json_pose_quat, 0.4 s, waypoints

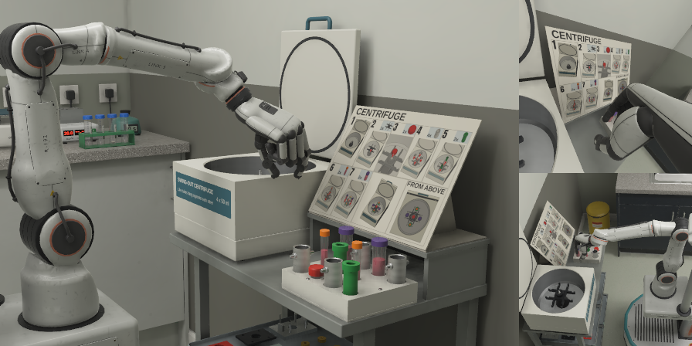R 592 -46 232, 25 12 -96, 56 -83 4, 18, tips 22 39 175, 22 95 177, 9 62 103, -14 57 92, -30 56 83. Base. Camera -341 -1316 531, 55 81 -19, 83 -56 0
{"arm": {"position": [0.592, -0.046, 0.232], "rotation": [0.021, -0.946, -0.292, -0.137], "gripper": 0.018, "thumb": [0.022, 0.039, 0.175], "index": [0.022, 0.095, 0.177], "middle": [0.009, 0.062, 0.103], "ring": [-0.014, 0.057, 0.092], "little": [-0.030, 0.056, 0.083]}, "base": [0.000, 0.000, 0.000]}

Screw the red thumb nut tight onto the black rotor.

{"arm": {"position": [0.562, -0.137, 0.204], "rotation": [0.009, -0.929, -0.362, -0.076], "gripper": 0.011, "thumb": [0.023, 0.046, 0.175], "index": [0.023, 0.089, 0.176], "middle": [0.009, 0.062, 0.100], "ring": [-0.014, 0.058, 0.089], "little": [-0.030, 0.057, 0.081]}}
